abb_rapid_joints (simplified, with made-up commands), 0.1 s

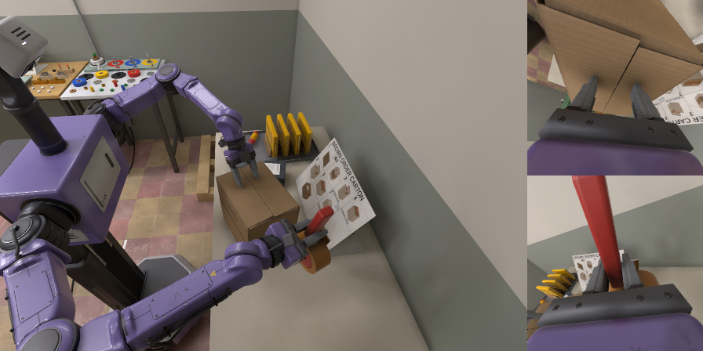R joints 100 62 81 89 87 12 14, 727 -283 419, 89 42 -17, 38 -90 -20, 26. L joints 111 30 71 90 92 67 156, 574 29 287, 21 -37 -90, 87 49 1, 60. Torso joints 810. Base. Camera 552 -606 961, 9 69 -72, 99 -12 1
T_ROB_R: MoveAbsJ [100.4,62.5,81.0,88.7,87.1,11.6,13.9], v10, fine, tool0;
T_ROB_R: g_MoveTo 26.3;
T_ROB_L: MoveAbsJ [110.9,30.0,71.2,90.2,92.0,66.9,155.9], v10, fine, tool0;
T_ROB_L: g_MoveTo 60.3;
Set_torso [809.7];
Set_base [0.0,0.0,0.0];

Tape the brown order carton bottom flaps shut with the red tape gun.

T_ROB_R: MoveAbsJ [96.6,62.5,84.1,93.5,59.8,13.2,39.3], v200, fine, tool0;
T_ROB_R: g_MoveTo 0.0;
T_ROB_L: MoveAbsJ [110.4,29.8,71.0,89.8,91.9,66.6,155.7], v30, fine, tool0;
T_ROB_L: g_MoveTo 60.0;
